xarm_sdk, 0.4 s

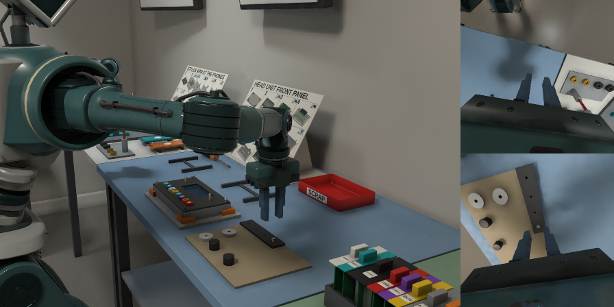R 407 -392 77, 0 1 -100, 98 -20 0, 26. L 401 353 131, -1 0 -100, 19 98 0, 23. Base. Camera -311 -1129 507, 61 75 -27, 78 -63 0
right.set_servo_cartesian([406.6, -392.5, 76.6, -180.0, -0.3, 78.4])
right.set_gripper_position(200)
left.set_servo_cartesian([401.2, 353.3, 130.5, -179.8, -0.3, 168.9])
left.set_gripper_position(180)
base.move(0.0, 0.0, 0.0)

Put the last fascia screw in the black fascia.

right.set_servo_cartesian([406.2, -398.9, 42.0, -180.1, -0.1, 78.3])
left.set_servo_cartesian([401.3, 353.4, 130.2, -179.8, -0.3, 168.9])
base.move(-0.1, -0.1, 0.0)
